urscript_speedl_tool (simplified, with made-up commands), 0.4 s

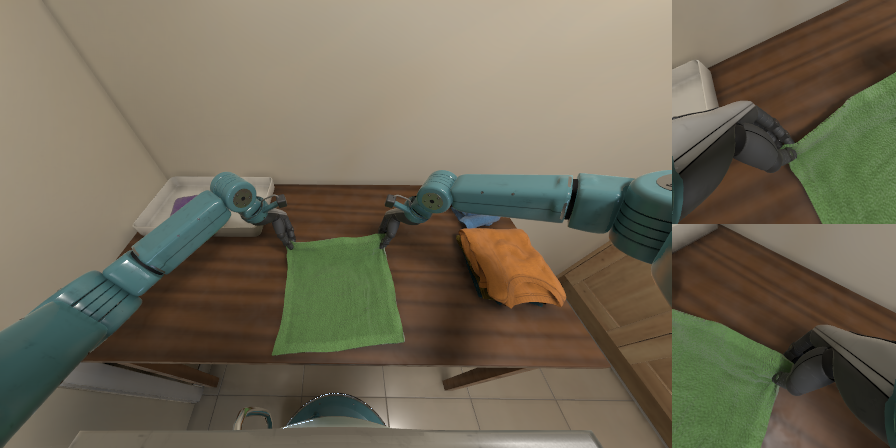R 128 504 369, -34 85 -40, 0 42 91, 0, tips 16 42 123, 21 55 125, 4 54 123. L -127 504 368, 34 85 -40, 0 -43 -90, 0, tips 17 -41 123, 21 -56 124, 4 -54 123. Base. Head 0 49. Camera 1352, 0 75 66, 100 0 0

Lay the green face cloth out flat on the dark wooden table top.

right: speedl(in_tool([0.000, 0.014, 0.006, 0.10, 0.00, 0.03]), a=5)
right: rq_move(255)
right: set_thumb([0.000, 0.000, 0.000])
right: set_index([0.000, 0.000, 0.000])
right: set_middle([0.000, 0.000, 0.000])
left: speedl(in_tool([-0.003, -0.014, 0.004, -0.09, 0.00, -0.03]), a=5)
left: rq_move(255)
left: set_thumb([0.000, 0.000, 0.000])
left: set_index([0.000, 0.000, 0.000])
left: set_middle([0.000, 0.000, 0.000])
set_base([0.000, 0.000, 0.000])
set_head([0.00, 0.00])
